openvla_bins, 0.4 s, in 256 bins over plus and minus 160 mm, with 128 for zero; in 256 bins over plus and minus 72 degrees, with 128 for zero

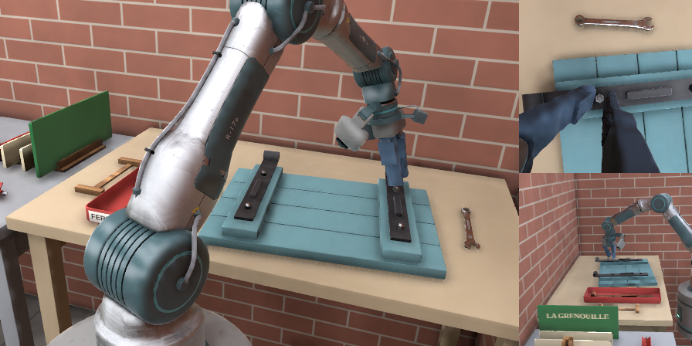R 300 14 1083, 25 94 25, -54 35 -76, 17. Base. Camera 518, 4 -91 -41

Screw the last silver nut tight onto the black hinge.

133 132 130 103 51 111 47 128 128 128
